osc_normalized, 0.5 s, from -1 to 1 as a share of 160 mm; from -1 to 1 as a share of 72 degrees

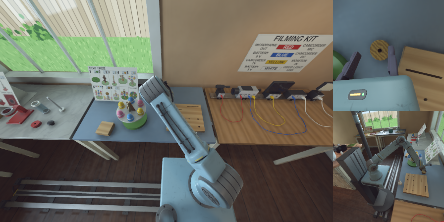R 656 236 71, 52 20 -83, 36 -93 0, 68. Base. Head 2 53. Camera 14 187 777, 61 2 -80, 4 -100 0

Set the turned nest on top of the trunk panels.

[0.015, -0.012, -0.152, 0.000, 0.000, -0.007, -0.88, 0.000, 0.000, 0.000, 0.000, 0.000]
